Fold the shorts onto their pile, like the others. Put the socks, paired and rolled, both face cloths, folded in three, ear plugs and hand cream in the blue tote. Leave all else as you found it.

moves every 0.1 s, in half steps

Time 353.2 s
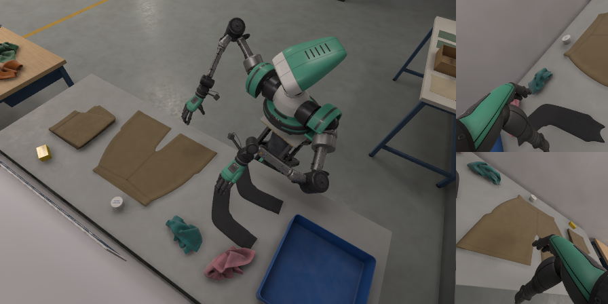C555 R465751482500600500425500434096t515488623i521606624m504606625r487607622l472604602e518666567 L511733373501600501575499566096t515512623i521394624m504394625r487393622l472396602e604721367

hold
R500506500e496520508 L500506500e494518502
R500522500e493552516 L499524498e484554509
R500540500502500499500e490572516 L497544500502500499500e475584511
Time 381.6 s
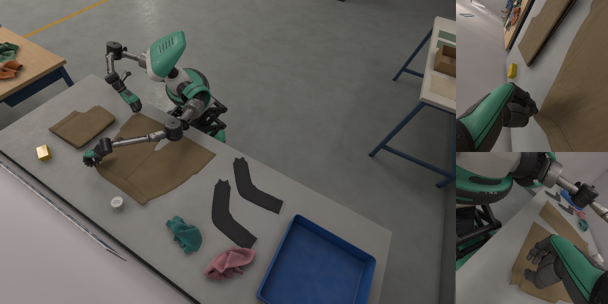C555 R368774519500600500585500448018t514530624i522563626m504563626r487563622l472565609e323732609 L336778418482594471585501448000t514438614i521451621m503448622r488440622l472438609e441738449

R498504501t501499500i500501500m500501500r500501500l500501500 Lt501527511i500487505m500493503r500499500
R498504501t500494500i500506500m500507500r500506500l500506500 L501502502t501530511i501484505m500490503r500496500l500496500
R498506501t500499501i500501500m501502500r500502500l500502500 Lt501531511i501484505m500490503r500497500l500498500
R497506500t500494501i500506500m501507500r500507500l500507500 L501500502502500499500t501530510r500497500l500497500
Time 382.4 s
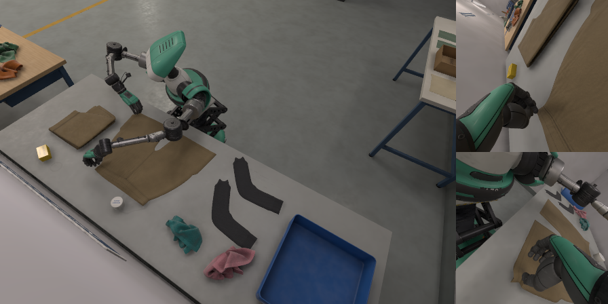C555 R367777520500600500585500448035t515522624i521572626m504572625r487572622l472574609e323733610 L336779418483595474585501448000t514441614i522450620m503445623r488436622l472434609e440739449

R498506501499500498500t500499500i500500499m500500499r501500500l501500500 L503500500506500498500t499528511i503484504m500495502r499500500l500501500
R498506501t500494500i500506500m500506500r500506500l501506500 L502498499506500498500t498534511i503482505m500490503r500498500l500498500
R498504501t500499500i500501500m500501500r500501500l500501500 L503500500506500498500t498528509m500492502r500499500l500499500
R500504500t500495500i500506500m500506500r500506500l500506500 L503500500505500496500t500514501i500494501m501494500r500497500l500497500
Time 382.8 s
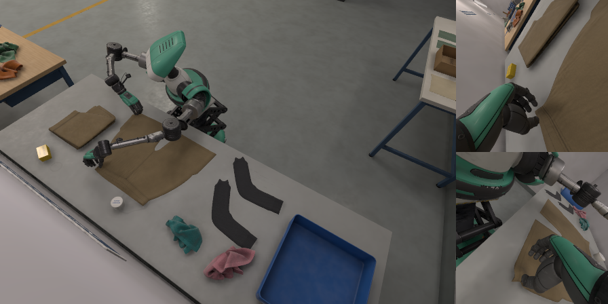C555 R366778520501600500585499448042t515518624i521575626m504576625r488576622l473578610e323734610 L337779418484596479585502448021t512470625i525433624m503436626r487434622l472433609e438740450

R500504500t500499500i500501500m500501500r500501500l500501500 L502500499505500496500t501503500i498499501m501498500r500499500l500501500
R498506501t500494500i500506500m500505500r500506500l500505500 L502500499506500498500t501505500i498497501m501495500r500496500l500496500
R498504501499500498500t500499500i499500500m500501500r500501500l500505500 L502500499504500499500t501501500i498500500m500498500r500499500l500499500
R500502500t500494500i500505500m500506500r500505500l500505500 L502500499504500499500t501506500i499495500m500494500r500494500l500493500
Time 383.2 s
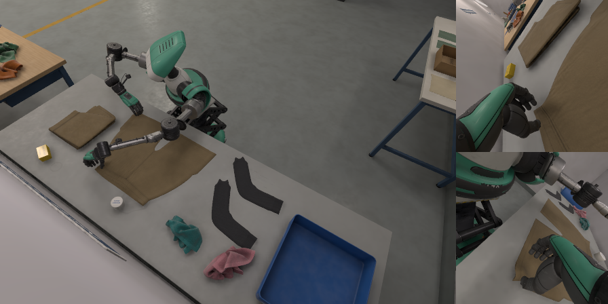C555 R366779520502600499585498448050t515514624i521580626m504580625r488580622l472584610e322735611 L337780418486597482585502448029t513475625i523430625m504432625r487431622l472430609e436740451

R500502500t500490500i500510500m500510500r500509500l500507499 Lt501510500i499491500m500490500r500490500l500490500
Rr500510500l500506499 L501500502502500499500t501515500i499486500m500485500r500489500l500485500
Lt501517500i499484500m500484500r500487500l500484499
Rl500502499 L500498500m500488500r500487500l500489499
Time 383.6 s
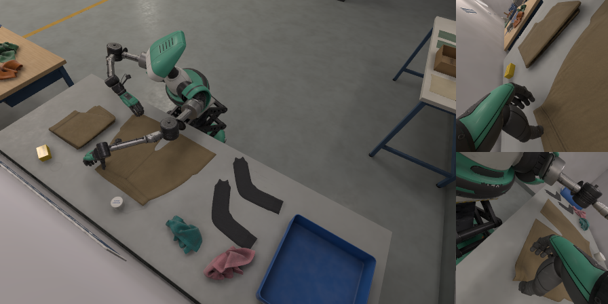C555 R366780520502600499585498448069t515505625i521589626m504589625r487590622l472591609e322735611 L337780418487598484585503448059t514490625i521416625m504417625r487419622l472414609e435740451

Lt501506499
Rt500501500m500499500l500499500 Lt500500499i500501500m500499500r500497499l501500500
R502502499t500503500i500499500r500498500 L506500498t500498500m500502500
R505504493t500501500i499500500r500500499 L512504495i500501500m500501500r500500499l500501500
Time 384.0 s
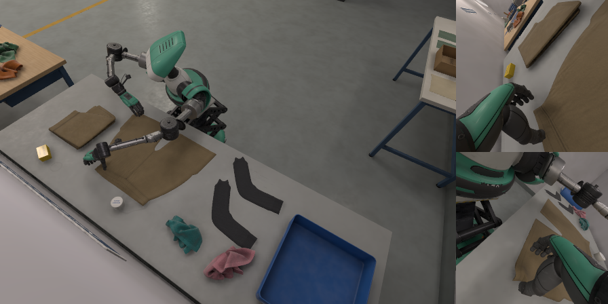C555 R366780520502600499585498448069t515505624i521589626m504589625r487590622l473587610e322735611 L338780418487598483585503448068t515495624i521412625m504411625r487411621l473409609e435740451

R507508489t500502500r500497500l499502499 L515506493t500497500i500501500r500502500l500502501
R508512488t501509500i500495500m500497500r500496500l499500499 L515508493t500492500i500503500m500501500r500504500l500503500
R507514489t500503500i500497500l499501499 L513510494t500498500m500503500
R506514492i500496500m500497500 L510510494t500495500i500504500
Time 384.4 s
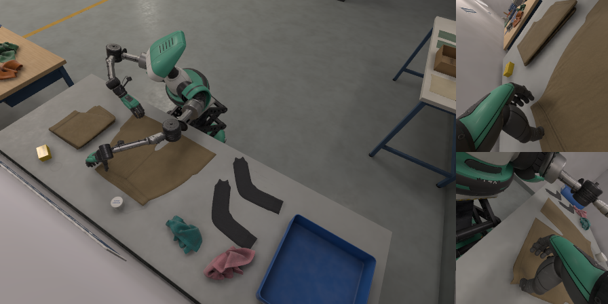C555 R368782517502600499585498448060t515511625i521586626m504586625r488586622l473584611e322736608 L341782416487598484586503448060t515489625i521415625m504413626r487414621l473413609e438741449

R503514495i500499500e499500496 L507512496t500502500i500501500
R502516499e500498500 L503514500m500501500
R500516500 L500514500
R500518500 L500516500
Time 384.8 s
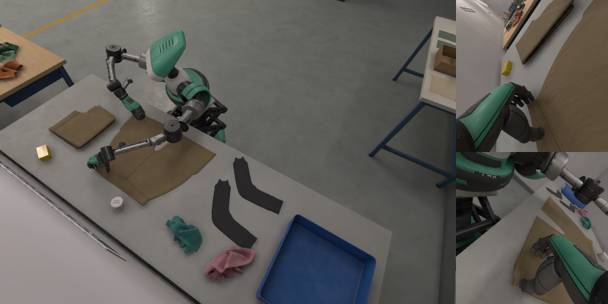C555 R368786516502600499585498448061t515509624i521585626m504585625r488586622l473584611e322736607 L342784416487598483585503448060t515491625i521416625m504415626r487415621l473413609e439742449

R500516500 L500516500
R500512500 L500512500
L500506500
hold
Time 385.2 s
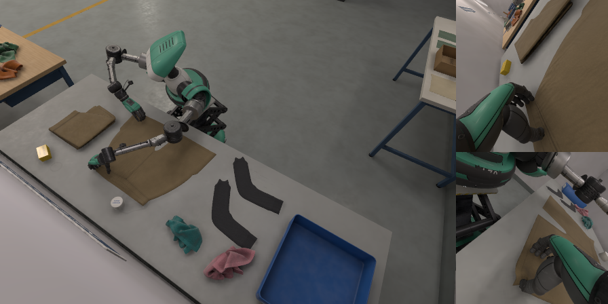C555 R368788517502600499585498448060t515509624i521585626m504585625r488586622l473584611e322737607 L341787416487598483585503448061t514491625i521416625m504415626r487415621l473413609e439743449

R500504500
hold
Rt500501500i500499500m500499500r500499500l499506498 Lt501499500i500501500m500501500r500501500l500502500
Rt500502500r500494500l499500499 L502504499t501497500i500502500r500506500l500506500
Rt501508500i500496500m500498500l500497499 Lt501491500i500505500m500503500
R502502499t501514499i500493500m500496500 L503504497t501485499i500507500m500504499r500505500l500504500
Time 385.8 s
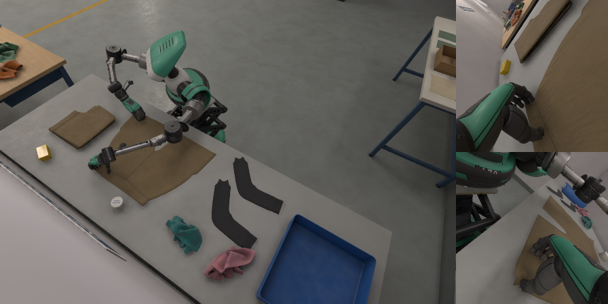C555 R368788516502600499585498448058t515511624i521584626m504584625r488581622l473582611e322737607 L342787416487598483586502448057t514489624i521418625m504416626r487419621l473418609e440743449

R503502497t501515499i500492500m500495500r500498500l500498498 Lt502485498i500508499m500505499r500503500l500503500
R503502497t501513498i500491499m500494499r500496500l499497499 L502504499t502487498i500508499m500506499r500505500l500504500
R502502499t500510498i500491499m500493499r500494500l499495500 L502504499t501490498i500508499m500507499r500506500l500506500
R502502499t500507499i500491499m500494500r500493500l500494500 L503502497i500506500m500506500r500506500l500506500
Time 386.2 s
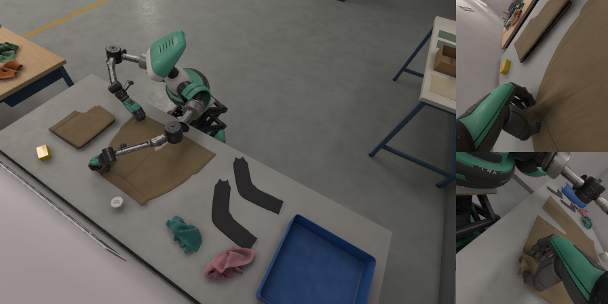C555 R369788516502600499585498448034t516527623i521576625m504577624r488576622l472578609e322737606 L342787415487598483586502448034t515474623i521427624m504423624r487425621l473423609e440744448

R503502497t500505499m500495500r500494500l500495500 L504502499t501495500i500505500m500505500r500505500l500505500
Ri500494499m500496500r500495500l500495500 L504502499t501496500i500504500m500504500r500505500l500504500
R503502500t500502500m500496500r500496500l500496500 L503502497m500503500r500504500l500504500
R504502499t500503500i500495500r500497500l500497500 L503502497t500496500i500504500m500503500r500504500l500504500
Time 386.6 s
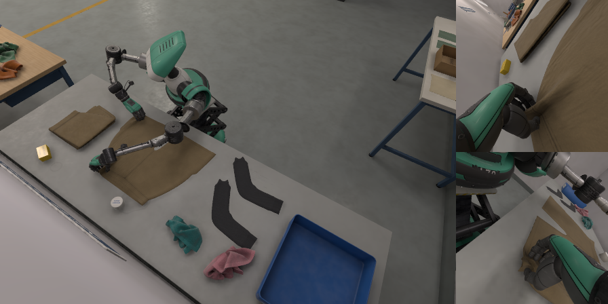C555 R369788516502600499585498448024t516531622i521570624m504571624r488569622l472571609e322737606 L343787415487598483585503448024t516469622i521432625m504429624r487431621l473429609e441744448

Rt500504500m500497500r500497500l500497500 L503502497t500498500m500503500r500503500l500504500
R503502497t500506499i500495500m500497500r500497500 L503502497t500495499i500505499m500504500r500503500
R504502499t500506499i500494499m500496500r500497500l500497500 L503502497r500503500l500503500
Rt500506499i500494499m500496500r500497500l500497500 L504502499t500494499i500505499m500503500r500503500
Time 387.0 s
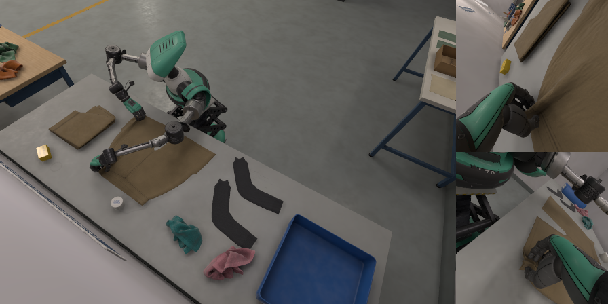C555 R370788515502600499585498448017t516535622i520566625m504568624r488566622l472568609e321737605 L344787414487598484586503448016t516466622i521436624m504433624r487435621l473433609e441744448

R502502499t500505499i500494499m500496500r500497500l500497500 L504500499t500495499m500503500l500502500
R503502497t501505499m500496500r500497500l501497500 L503500497t501495499i500504500m500503500r500502500l500502500
R504502499i500495499r500497500l501497500 L503500497t501495499i500504500m500503500r500503500l500503500
Rt501505498i500495499m500497499l500497500 Ll500503500
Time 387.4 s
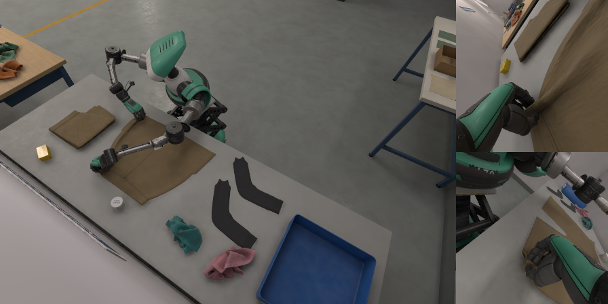C555 R371788515502600499585498448010t516538622i520562624m504564625r488562622l473564609e321737604 L344787414487598484585503448009t516462621i521439624m504437624r487438621l473436609e442744448

R503502500m500497499r500498500 L503502497t500495499i500505499m500503500r500503500l500503500
hold
R502502499t500504499 Lt500495499m500503500r500503500l500502500
L502502499i499505499m500503499l500502500
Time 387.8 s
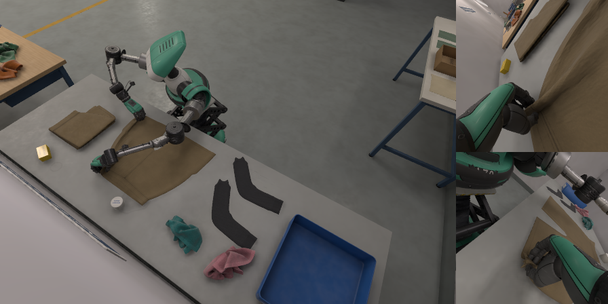C555 R371788515502600499585498448007t516540621i520561624m504563624r488560622l472562609e321737604 L345787414487598484585503448005t516460622i521441624m504439625r487441621l472439609e442744448

R502502499l500499500 L503502497t500495499r500502500
Ri500496499m500498500r500499500 Lt500494498r500502500l500502500
Li500506498m500503499
Rt500505499 Lr500502500
R503502500r500499500
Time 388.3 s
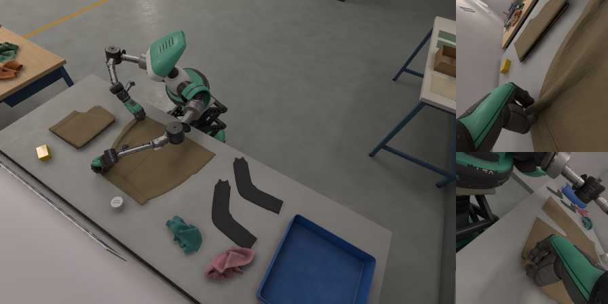C555 R371788514502600499585498448006t516540622i520561624m504562624r488559622l472561609e321736604 L345787414487598484585503448004t516460622i521441624m504440624r487444622l472442609e443744448

Rm500498500l500499500
Ri500495499
Rt501505498r500499500
R500502500t501506498m500498499l501499500
Ll500501500
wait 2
R501496502 L500498497
R501490502 L500492497
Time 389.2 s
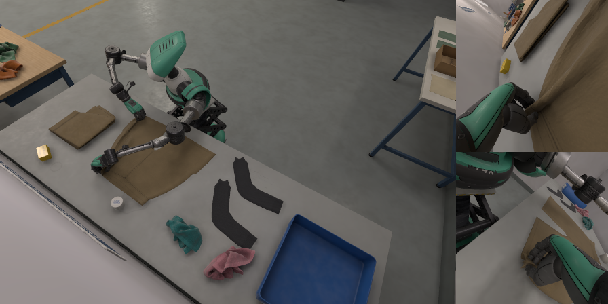C555 R372788514502600499585498448005t516540622i521561624m504561624r488558622l473560609e321736604 L345787414487598484585503448004t516460622i521441624m504440624r487444622l472443609e442744448

R502482499 L502486499
R502476499m501498500r500499500 L500482500t501494498
R503472500i500494499e503482500 L500482500e497486503
R503470500m500498500l500499500 L500484500
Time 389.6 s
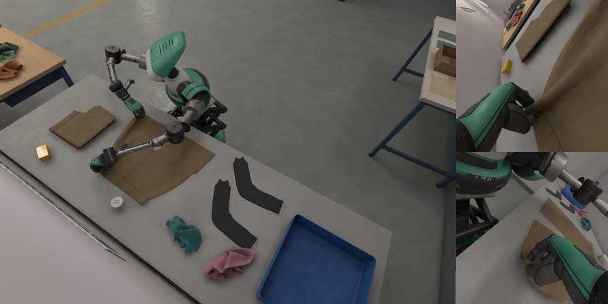C555 R372783514502600499585498448005t516541622i521561625m504560624r488557622l473560609e322734604 L345784413487598484586503448004t516460622i521441624m504441624r487444622l472443609e442742448

R506466498 L501484502
R509464498t500506498i500494498m500497499r500499500 L501486502
R512458495t500507498l500499500 L503486500
R515454493 L504486499
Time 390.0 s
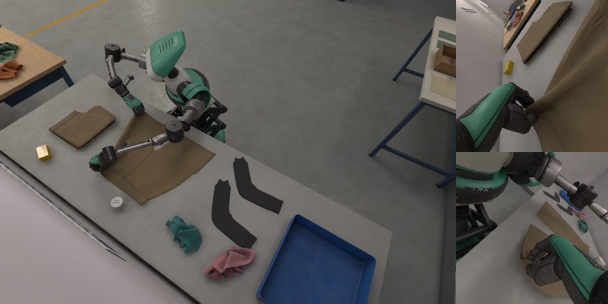C555 R373776513502600499585498448004t516540622i521560625m504559624r488557622l473558609e323731602 L345781413487598484586503448004t516460622i521441624m504441624r487444622l472443609e442741448

R519452492r500499500 L506484500
R521452490i500493498e509472482 L504486499
R522454489 L506488498
R524458488 L506488498
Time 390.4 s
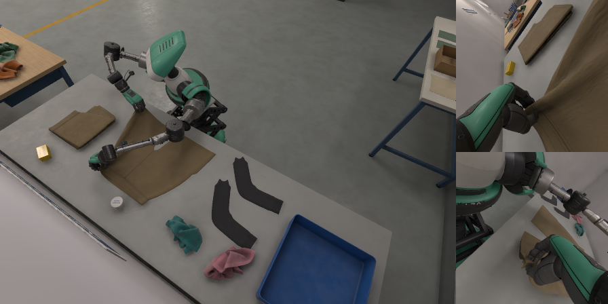C555 R377765511502600499585498448004t516541622i521560625m504559625r488556622l473558609e324726599 L346778413487598484585503448004t516460622i521441624m504441624r487444622l472443609e443739448

R525464487l500499500 L506490498
R526466484 L506488498
R531468481 L506488498
R534466479e515472471 L506490498
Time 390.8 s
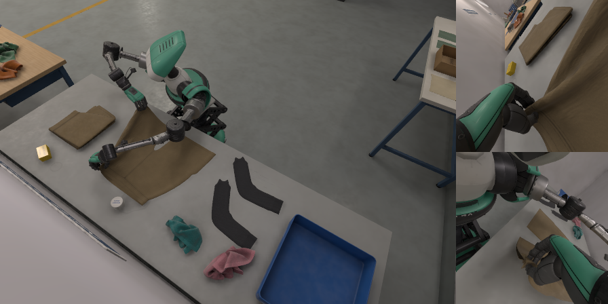C555 R383758507502600499585498448004t516541622i521560625m504559625r488556622l473557609e326722593 L348775413487598484585503448004t516460622i521441624m504441624r487445622l472443609e444739448

R537468479 L507490496
R536470478m500497499 L507492496
R534472479r500499500 L505490496
R530478483500500500500 L506492498
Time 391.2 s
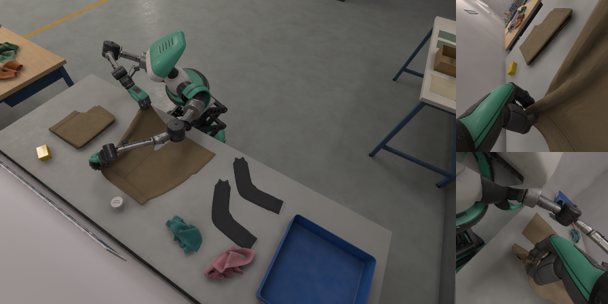C555 R391751502502600499585498448004t516541622i521560625m504559625r488556622l473557609e330717586 L349774412487598484586503448004t516460622i521441624m504441624r487445622l472443609e444738448

R525484487i499493498 L504494499
R518488490t501508498 L502496499
R510494494 L502496499
Rm500497499r500499499
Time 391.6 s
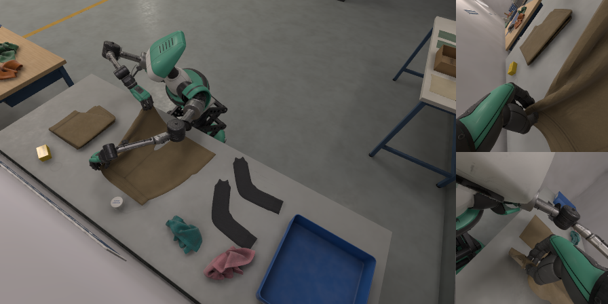C555 R395749499502600499585498448004t516541623i521560625m504559625r488556622l473557609e331715582 L350773411487598484585503448004t516460622i521441624m504441624r487445622l472443609e444738448

Rt501508497i500492497m500496499l500499500
Rr500499500
Rr500499500
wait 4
B500501500
B498507500
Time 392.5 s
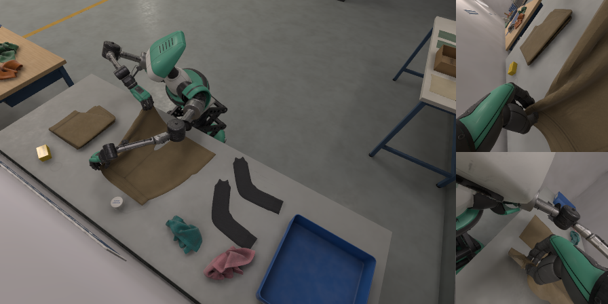C555 R395749499502600499585498448003t516541623i521560625m504558625r488554622l473556609e332715582 L350773411487598484585503448004t516460622i521441624m504441624r487445622l472443609e445738447

L500500500 B495517500
R506498498 B491528500
B488537500
B486544500
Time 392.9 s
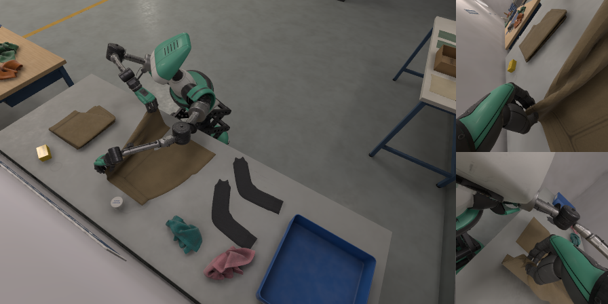C555 R405749494502600499585498448003t516541623i521560625m504558625r488554622l473556609e341715576 L359773405487598483586502448004t516460622i521441624m504441624r487445622l472443609e454738442

B485549500
B485550500
B486548500
B487543501
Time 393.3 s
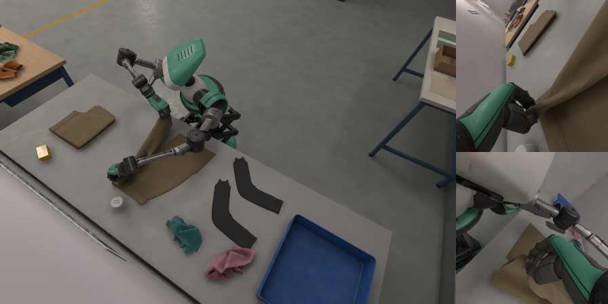C555 R424749482502600499585498448003t516541623i521560625m504558625r488554622l473556609e360715564 L378773393487598484586503448004t516460622i521441624m504441624r487445622l472443609e473738430

B489536501
B492526500
B495515500
hold
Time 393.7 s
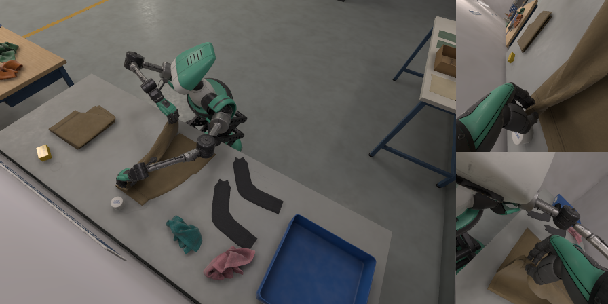C555 R435749475502600499585498448003t516541623i521560625m504558625r488554622l473556609e371715558 L389773387487598484586503448004t516460622i521441624m504441624r487445622l472443609e484738424

hold
hold
hold
hold
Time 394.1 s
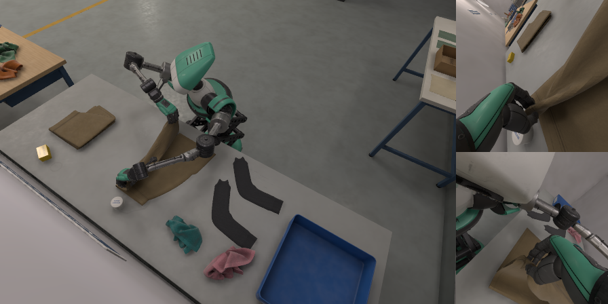C555 R434749475502600499585498448003t516541623i521560625m504558625r488554622l473556609e371715558 L389773387487598484586503448004t516460622i521441624m504441624r487445622l472443609e484738424

hold
hold
hold
hold
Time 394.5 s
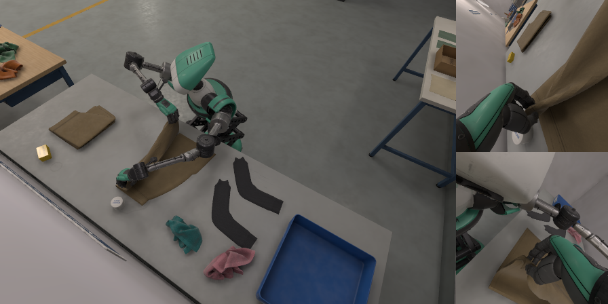C555 R434749475502600499585498448003t516541623i521560625m504558625r488554622l473556609e371715557 L389773387487598484586503448004t516460622i521441624m504441624r487445622l472443609e484738424

hold
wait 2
R510502494 L501500502501500502500
R524504485501500502500 L503500500501500504500
R534506479503500503500 L505500496502500506500
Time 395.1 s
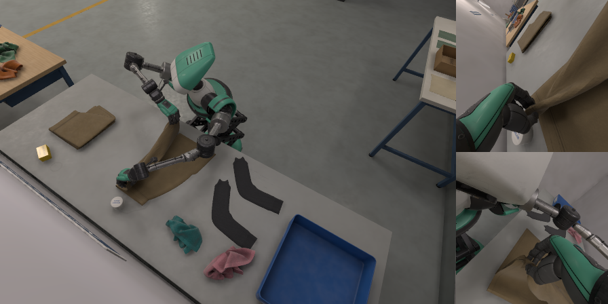C555 R436749474502600500585498448003t516541623i521560625m504558625r488554622l473556609e372715555 L389773387486598484586504448004t516460622i521441624m504441624r487445622l472443609e485739423

R539508475502500506500 L506500495504500507500
R542510472e529482460 L506502498503500510500
R544512471501500504500e532482460 L504502499503500510500
R545514470502500506500e534486456 L506502498503500510500
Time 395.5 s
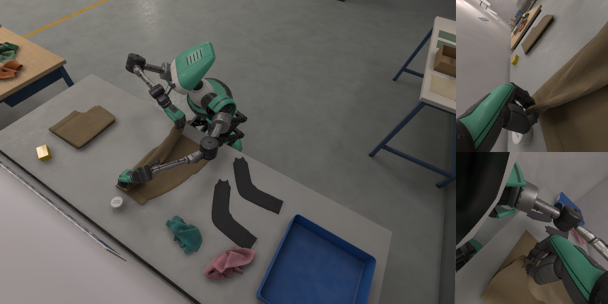C555 R445752468498600501586502448003t516541623i521560625m504558625r488554622l473556609e378711546 L390774386479597487585511449004t516460622i521441624m504441624r487445622l472443609e488741422

R547516469502500506500e535490455 L506502498505500512500
R546516471501502504500e538488458 L507504496505500512500
R545516473501502504500t500509497e536492462 L506504498505500509500
R539514475501500504500e534494463 L506502498503500510500
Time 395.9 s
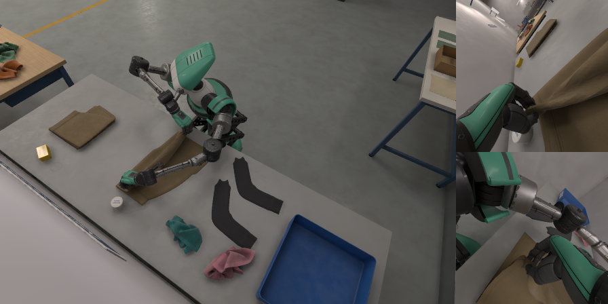C555 R455755461494600503585507448003t516541623i521560625m504558625r488554622l473556609e385709537 L391774386472595490584519449004t516460622i521441624m504441624r487445622l472443609e492743421

R534518479503500503500e531498466 L506504498505500512500
R530520480503500503500 L506504498505500512500
R529522481501500504500 L504506499505500509500
R529524481501500504500e525512468 L506506498506500510500
